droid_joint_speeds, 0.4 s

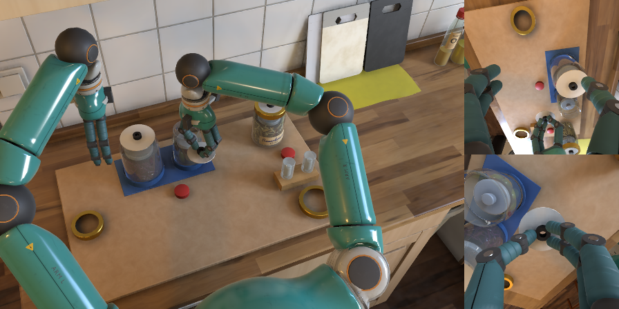R joints 146 49 -84 79 -62 102 27, 521 -56 154, -3 -2 -100, -80 -59 4, 12, tips 0 -15 146, 12 13 147, -12 14 147. L joints 160 58 -95 67 -57 110 35, 535 159 261, 0 0 -100, 98 -19 0, 107, tips 0 63 146, 12 -61 147, -12 -62 147. Torso joints 326. Base. Camera -185 160 1021, 59 -25 -77, -37 -93 2

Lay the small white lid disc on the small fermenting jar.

[0.03, -0.52, 0.03, -0.98, -0.16, 0.22, -0.88, 0.94, 0.000, 0.000, 0.000, 0.000, 0.000, 0.000, 0.000, 0.000, 0.000, 0.00, 0.00, 0.00, 0.00, 0.00, 0.00, 0.00, 0.15, 0.000, 0.000, 0.000, 0.000, 0.000, 0.000, 0.000, 0.000, 0.000, 0.000, 0.000, 0.000, 0.000]
